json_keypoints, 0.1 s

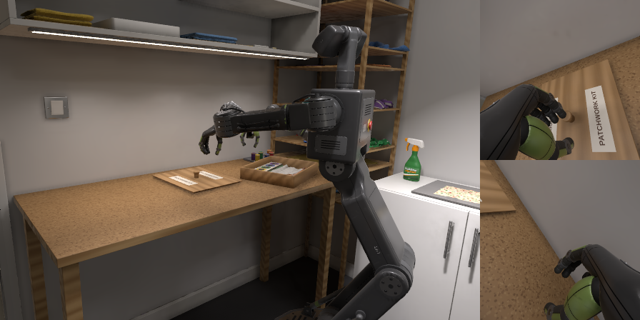R 587 -377 123, 8 -2 -100, 99 14 8, 47, tips 15 17 124, 24 78 125, 6 80 125, -10 40 66, -21 39 60. L 596 -25 138, 0 0 -100, -100 -9 0, 31, tips 15 -24 124, 21 -70 125, 4 -70 126, -13 -70 122, -27 -72 109. Base. Camera -270 1279 453, 47 -85 -22, -87 -49 3
{"right": {"points": [577.5, -374.8, 242.7, 554.1, -381.5, 120.5, 620.7, -372.2, 125.8], "thumb": [14.7, 16.5, 124.3], "index": [23.6, 78.1, 125.4], "middle": [6.2, 79.8, 125.2], "ring": [-9.6, 40.5, 66.4], "little": [-21.5, 39.2, 59.7]}, "left": {"points": [596.0, -24.2, 258.1, 570.8, -26.9, 138.1, 621.8, -22.4, 138.2], "thumb": [14.8, -23.9, 124.4], "index": [21.2, -69.9, 125.4], "middle": [3.6, -70.2, 125.7], "ring": [-12.6, -70.1, 121.7], "little": [-27.3, -72.4, 108.9]}, "base": [0.0, 0.0, 0.000]}

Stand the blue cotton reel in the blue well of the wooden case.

{"right": {"points": [565.5, -406.1, 238.0, 549.1, -409.9, 115.9, 605.6, -408.9, 121.4], "thumb": [15.7, 27.5, 122.3], "index": [23.6, 71.1, 124.4], "middle": [6.2, 72.8, 124.2], "ring": [-9.5, 40.5, 64.5], "little": [-21.5, 39.3, 57.7]}, "left": {"points": [605.9, -7.2, 258.0, 580.7, -10.0, 137.9, 631.7, -5.5, 138.0], "thumb": [14.9, -23.7, 124.4], "index": [21.2, -70.3, 125.4], "middle": [3.7, -70.3, 125.7], "ring": [-12.6, -70.2, 121.7], "little": [-27.3, -72.6, 108.9]}}
